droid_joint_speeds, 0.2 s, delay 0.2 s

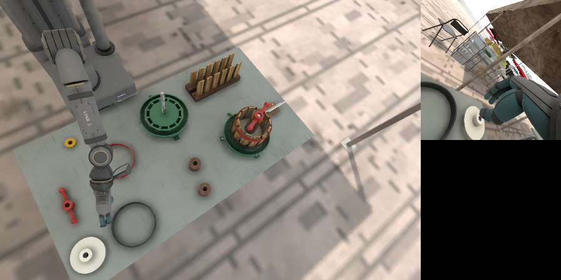R joints -5 34 -16 92 -82 17 96, 641 -140 935, 25 -26 -93, 83 -44 34, 18, tips 13 24 104, 20 55 105, 5 55 105. Torso joints 508. Base. Camera 821 8 1775, -25 32 -92, 56 82 13

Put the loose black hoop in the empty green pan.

[0.28, 1.00, 0.23, -1.23, 0.26, 0.04, -0.18, 0.74, 0.000, 0.000, 0.000, 0.000, 0.000, 0.000, 0.000, 0.000, 0.000, 0.000, 0.000, 0.000, 0.00]
